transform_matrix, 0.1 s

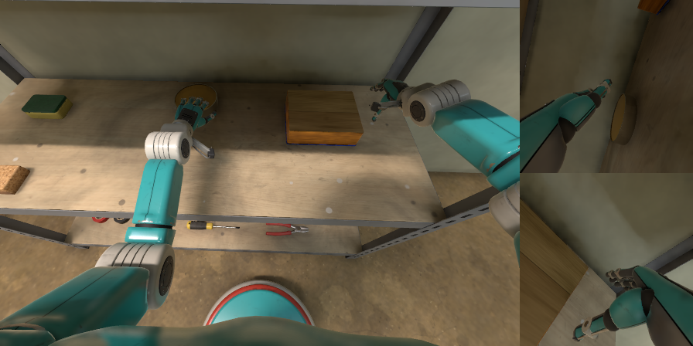R 557 -255 92, 33 10 -94, 94 -6 32, 63, tips 10 -8 81, 14 69 82, 3 70 83, -8 70 80, -19 69 68. L 522 168 57, 56 19 -81, -82 28 -50, 12, tips 45 -58 57, 20 -77 77, 4 -82 82, -13 -77 78, -28 -65 67. Head 2 60. Camera 161 2 436, 50 2 -87, 4 -100 0
right matrix: 0.024 0.944 0.328 0.557 0.993 -0.061 0.103 -0.255 0.117 0.323 -0.939 0.092; gripper: 0.063; thumb: 0.010 -0.008 0.081; index: 0.014 0.069 0.082; middle: 0.003 0.070 0.083; ring: -0.008 0.070 0.080; little: -0.019 0.069 0.068
left matrix: -0.129 -0.820 0.557 0.522 -0.942 0.278 0.190 0.168 -0.311 -0.500 -0.808 0.057; gripper: 0.012; thumb: 0.045 -0.058 0.057; index: 0.020 -0.077 0.077; middle: 0.004 -0.082 0.082; ring: -0.013 -0.077 0.078; little: -0.028 -0.065 0.067
head: 0.035 1.046

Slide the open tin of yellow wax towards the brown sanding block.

right matrix: 0.024 0.944 0.328 0.557 0.993 -0.061 0.104 -0.255 0.118 0.323 -0.939 0.093
left matrix: -0.197 -0.840 0.506 0.545 -0.884 0.376 0.279 0.160 -0.424 -0.392 -0.816 0.060; index: 0.020 -0.076 0.077; little: -0.029 -0.065 0.067
